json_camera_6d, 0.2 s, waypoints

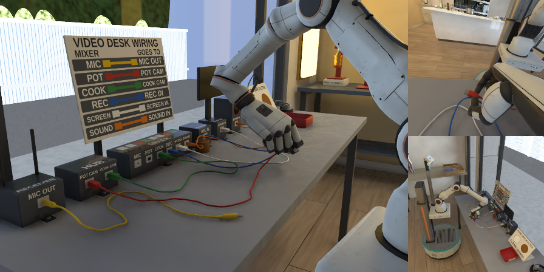R 254 52 1116, 34 81 47, 61 19 -77, 2, tips 26 50 155, 26 82 156, 9 64 89, -14 61 80, -31 59 72. Base. Camera 372, 0 -97 -25
{"arm": {"position": [0.254, 0.052, 1.116], "rotation": [0.714, -0.550, 0.433, 0.611, 0.188, -0.769], "gripper": 0.002, "thumb": [0.026, 0.050, 0.155], "index": [0.026, 0.082, 0.156], "middle": [0.009, 0.064, 0.089], "ring": [-0.014, 0.061, 0.080], "little": [-0.031, 0.059, 0.072]}, "base": [0.000, 0.000, 0.000]}

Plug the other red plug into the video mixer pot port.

{"arm": {"position": [0.257, 0.056, 1.116], "rotation": [0.709, -0.551, 0.440, 0.618, 0.186, -0.764], "gripper": 0.000, "thumb": [0.027, 0.070, 0.144], "index": [0.029, 0.063, 0.146], "middle": [0.009, 0.064, 0.089], "ring": [-0.014, 0.061, 0.079], "little": [-0.030, 0.059, 0.072]}, "base": [0.000, 0.000, 0.000]}
